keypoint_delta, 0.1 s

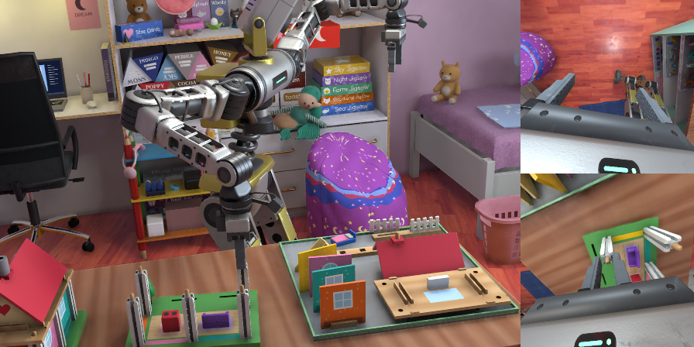R -82 667 1205, 0 100 1, 3 1 -100, 22. L 422 457 2092, 0 100 0, -37 0 -93, 110. Base. Camera 1608, -2 36 93, 100 6 0

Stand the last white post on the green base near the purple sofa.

R500488500500500500500500500 L500500501500500499500500499 B500500500
